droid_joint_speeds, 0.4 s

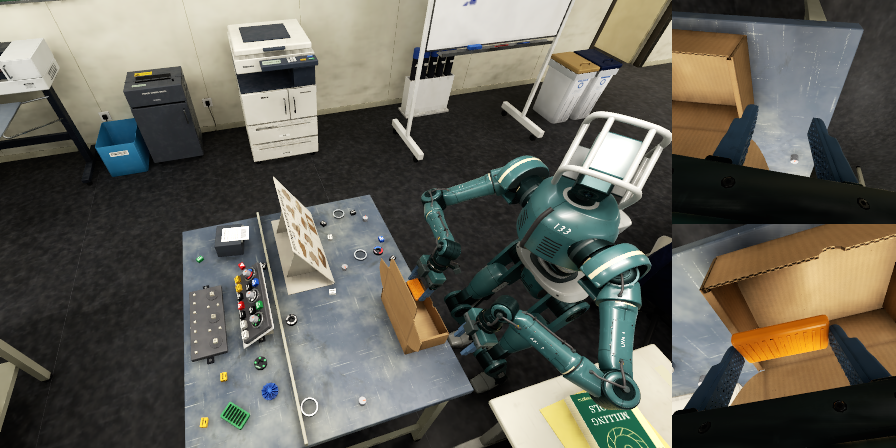R joints 59 22 -70 104 42 -96 72, 485 -49 885, 38 1 -92, 3 100 2, 83. L joints 63 53 -67 120 61 -87 52, 454 198 923, 33 -6 -94, 18 98 0, 50. Torso joints 387. Base. Camera 985 564 2009, -20 -65 -73, -96 28 1

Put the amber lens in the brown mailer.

[0.01, -0.14, -0.05, -0.05, -0.04, -0.07, 0.04, 0.28, 0.00, 0.00, 0.00, 0.00, 0.00, 0.00, 0.00, 0.54, 0.000, 0.000, 0.000, 0.000]
